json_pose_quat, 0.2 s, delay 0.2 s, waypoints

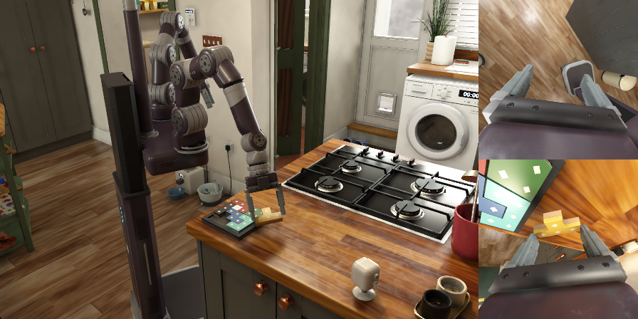R 163 -582 75, -2 -45 -89, 95 -28 11, 82. L 347 373 141, 26 -25 -93, -43 -89 12, 94. Base. Camera -349 -1541 754, 37 83 -42, 91 -42 -3
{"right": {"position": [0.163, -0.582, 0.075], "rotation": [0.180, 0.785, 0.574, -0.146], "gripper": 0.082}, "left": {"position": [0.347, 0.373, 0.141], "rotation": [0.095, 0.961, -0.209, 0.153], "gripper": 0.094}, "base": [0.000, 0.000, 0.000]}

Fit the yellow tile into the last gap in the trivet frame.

{"right": {"position": [0.129, -0.546, 0.074], "rotation": [0.138, 0.860, 0.455, -0.186], "gripper": 0.072}, "left": {"rotation": [0.096, 0.961, -0.209, 0.154]}, "base": [0.001, 0.000, 0.000]}
